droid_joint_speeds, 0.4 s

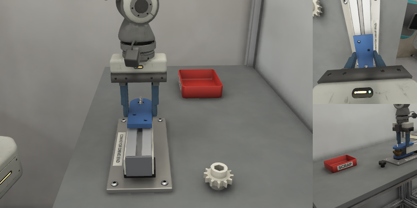R joints -27 16 113 0 51 -76, 470 207 86, 0 0 -100, -98 -22 0, 50. Torso joints 386. Camera 627 -390 397, -18 88 -43, 98 20 -1

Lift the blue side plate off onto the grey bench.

[0.01, -0.05, -0.20, 0.00, 0.25, -0.01, 0.64, 0.000]
